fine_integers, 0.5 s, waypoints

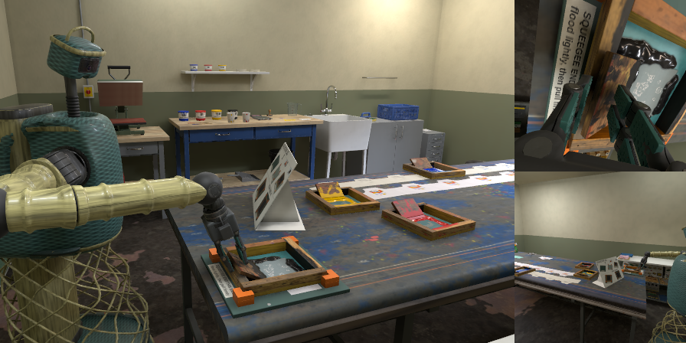R 667 -427 74, 31 12 -94, 87 36 34, 33. Base. Camera 734 -1428 597, -1 97 -26, 100 1 1
66727,-42650,7419,16283,24194,4178,3323,0,0,0

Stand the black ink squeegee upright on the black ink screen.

66720,-42645,7513,16280,24188,4189,22,-2,0,-3
